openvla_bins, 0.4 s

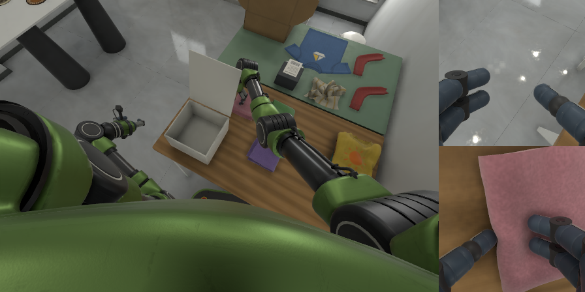R 99 -254 952, 20 44 87, 86 35 -37, 28, tips 0 -23 146, 12 23 146, -12 23 146. L -395 -114 778, -18 -36 92, 98 -1 18, 40, tips 0 29 146, 12 -28 146, -12 -28 147. Base. Camera 821, 0 -36 -93

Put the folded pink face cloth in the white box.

131 129 127 125 133 126 31 128 133 128 128 124 129 128 124 129 128 128 128 128 128 128 81 128 128 128 128 128 128 128 128 128 128 128 128
